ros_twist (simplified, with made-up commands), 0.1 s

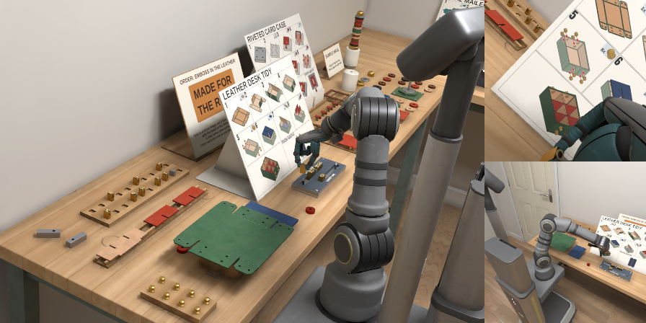R 328 -311 91, -2 5 -100, 100 -4 -2, 2, tips 13 29 104, 14 51 105, 6 38 52. Base. Camera -196 1185 887, 38 -80 -46, -87 -48 12

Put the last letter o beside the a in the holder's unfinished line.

twist: {linear: {x: -0.047, y: -0.200, z: -0.035}, angular: {x: 0.03, y: 0.42, z: 0.01}}
gripper: {position: 0.000}
thumb: {thumb_x: 0.007, thumb_y: -0.009, thumb_z: 0.005}
index: {index_x: 0.000, index_y: 0.000, index_z: 0.000}
middle: {middle_x: 0.000, middle_y: 0.000, middle_z: 0.000}
cmd_vel: {linear: {x: 0.000, y: 0.000}, angular: {z: 0.00}}
